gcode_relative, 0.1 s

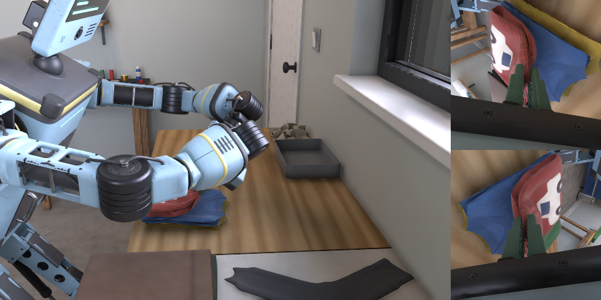R 499 -74 118, -57 36 -74, -79 0 61, 6. L 503 61 120, -58 -35 -73, 79 -1 -62, 8. Base. Camera 583 -1063 602, -2 93 -36, 100 2 0

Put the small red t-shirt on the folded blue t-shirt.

T1 G91 G1 X0.7 Y0.2 Z-1.9 A0.0 B0.4 C0.0 S4.0
T2 G91 G1 X0.6 Y0.0 Z-2.1 A0.0 B0.4 C0.0 S4.9
